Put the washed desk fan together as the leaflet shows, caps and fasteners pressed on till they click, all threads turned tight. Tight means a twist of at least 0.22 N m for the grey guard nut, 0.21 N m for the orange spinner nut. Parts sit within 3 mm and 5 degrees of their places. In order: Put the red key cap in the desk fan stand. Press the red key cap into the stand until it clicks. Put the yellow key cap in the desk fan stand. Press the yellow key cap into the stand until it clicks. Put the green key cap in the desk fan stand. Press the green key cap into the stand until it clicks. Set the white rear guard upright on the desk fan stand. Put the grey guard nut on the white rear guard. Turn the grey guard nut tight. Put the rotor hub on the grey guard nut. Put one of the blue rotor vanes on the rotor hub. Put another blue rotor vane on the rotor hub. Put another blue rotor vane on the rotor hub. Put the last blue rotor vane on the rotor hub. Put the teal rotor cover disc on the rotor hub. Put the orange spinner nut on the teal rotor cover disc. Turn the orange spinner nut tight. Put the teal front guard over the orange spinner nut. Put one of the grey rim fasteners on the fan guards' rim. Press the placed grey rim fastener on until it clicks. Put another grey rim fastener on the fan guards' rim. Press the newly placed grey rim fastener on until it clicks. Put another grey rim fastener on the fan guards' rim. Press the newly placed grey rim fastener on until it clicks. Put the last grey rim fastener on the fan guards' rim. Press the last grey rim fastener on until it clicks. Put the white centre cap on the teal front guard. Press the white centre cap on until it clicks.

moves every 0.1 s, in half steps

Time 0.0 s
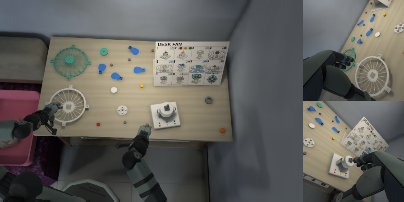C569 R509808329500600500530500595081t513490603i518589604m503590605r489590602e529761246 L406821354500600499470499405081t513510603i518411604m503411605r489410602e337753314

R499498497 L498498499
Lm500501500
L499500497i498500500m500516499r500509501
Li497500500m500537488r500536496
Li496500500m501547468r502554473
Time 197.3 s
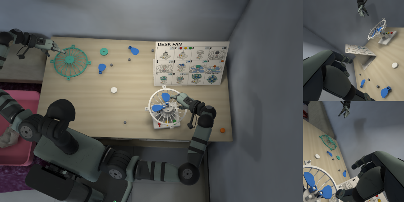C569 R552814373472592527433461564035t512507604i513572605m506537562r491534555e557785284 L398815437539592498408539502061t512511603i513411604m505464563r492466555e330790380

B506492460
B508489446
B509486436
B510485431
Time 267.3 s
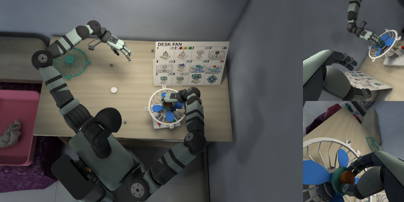C569 R545847384497600500406497535022t511521604i520555605m505555604r492534553e564772311 L482815438536592485416539537053t512494604i520428605m505428605r492466555e396775404

R498496496501614498500t505521494r500500498
R495496497501614498500i498490497r500500498
R495496497501614498500r500500498
R495496497503614499500t506520494r500500498e487476494
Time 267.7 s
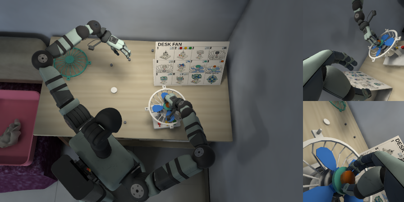C569 R545847384499600502463498593021t510521604i520555605m505555605r492534551e568767298 L482815438536592485416539537053t512494604i520428605m505428605r492466555e396775404

R495496497503612499500
R497496498501610498500r500501498
R497496498499608497500
R497496498501602498500t503512497i499493498m500495498r500500499
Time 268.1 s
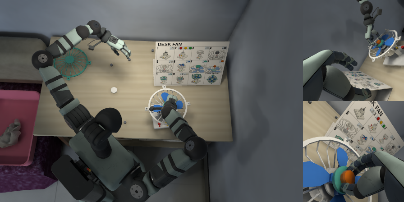C569 R545846384501600502540498591021t512521604i520555605m505555605r492534549e557760307 L482815438536592485416539537053t512494604i520428605m505428605r492466555e396775404

R497496498502588497500t500502500i500499500m500499500r500499501e418492579
R497496498502566497500t499500500i500501500m500501500
R498496499501536498500t500499500
Ri500501500m500500499
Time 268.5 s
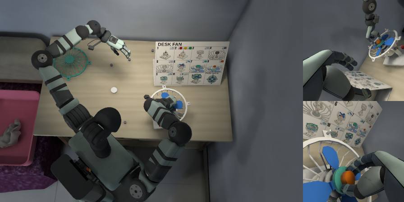C569 R545846384503600502578496563025t510520604i520557605m505558606r492533550e545759319 L482815438536592485416539537053t512494604i520428605m505428605r492466555e396775404

Rt501499500m500500499
Rt501496500i500504500m500503500
Rt502493500i500507500m500508500r500500503
Rt502495500r500500504
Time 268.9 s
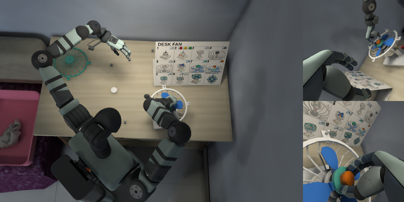C569 R545846384503600502578496562032t511516604i520561605m505561605r492533550e544759319 L482815438536592485416539537053t512494604i520428605m505428605r492466555e396775404

Rt502498500m500504500r500500504
R499500497500490500500r500500503
R500500496499468502500
R500498496501442503500
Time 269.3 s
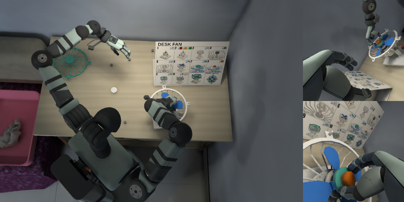C569 R544846384503600502572497570038t512514604i520564606m505565605r492533555e547759317 L482815438536592485416539537053t512494604i520428605m505428605r492466555e396775404

R499500494501416503500
R499500494501400503500
R500498496501392503500
R499498497502388501500e565548444
